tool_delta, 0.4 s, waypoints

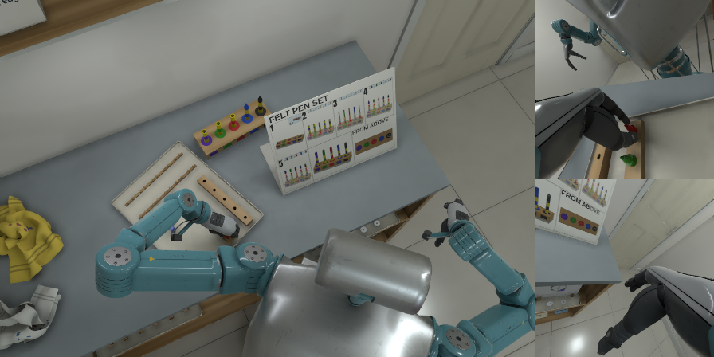R 501 1247 369, 0 100 0, 39 0 92, 96, tips 15 -12 123, 21 106 124, 4 106 125. L -120 1348 366, 6 100 0, -98 6 19, 9, tips 15 -30 125, 16 -64 126, 6 -43 74. Base. Camera 1384, 0 93 38, 100 0 0

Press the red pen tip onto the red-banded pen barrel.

R500500500 L500500500500500500492t500494500i500505500m500500500
